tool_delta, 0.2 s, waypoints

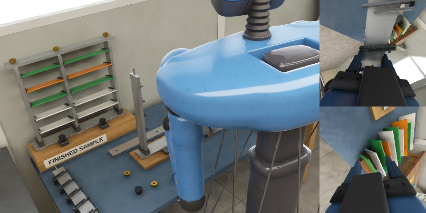R 459 928 1401, -19 81 55, -28 -58 76, 73. L 131 881 1212, 62 57 54, -9 -63 77, 56. Base. Camera 1074, -4 52 85, 100 7 0

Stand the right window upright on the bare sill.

R501500499500500500500 L499499498500499501490 B531445478
